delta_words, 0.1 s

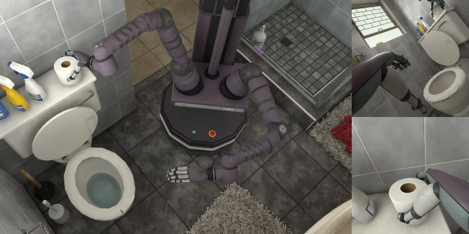R -424 1292 888, -70 69 -18, -35 -12 93, 80, tips 15 -4 140, 21 92 142, 4 91 141, -12 89 136, -28 93 121. L 95 1586 494, -72 69 -3, 69 72 3, 114, tips 15 25 137, 21 -109 140, 4 -110 140, -13 -110 136, -28 -111 118. Camera 2273, 5 89 46, 100 -5 0

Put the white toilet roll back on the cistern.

R near 1 close 15t500525500i499490500m501491499r501494499l500500500 L right 0t500501500m500500500r500500500l500500500
